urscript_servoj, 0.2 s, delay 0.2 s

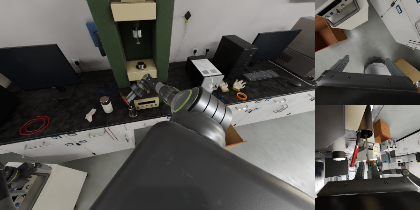R joints 27 40 44 -80 88 81, 573 -395 195, 29 84 -46, -94 34 2, 17. L joints 44 8 49 10 -91 5, 641 234 122, 0 0 -100, 0 -100 0, 110. Torso joints 880. Camera 99 -66 786, 34 -53 -78, -84 -55 0
servoj([0.4748, 0.7052, 0.7690, -1.3899, 1.5367, 1.4120]) # right
rq_move(215) # right
servoj([0.7624, 0.1398, 0.8515, 0.1688, -1.5949, 0.0821]) # left
rq_move(0) # left
set_torso([0.880])

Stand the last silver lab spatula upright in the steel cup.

servoj([0.4729, 0.7167, 0.7687, -1.3805, 1.5458, 1.4129]) # right
rq_move(172) # right
servoj([0.7621, 0.1396, 0.8524, 0.1685, -1.5954, 0.0824]) # left
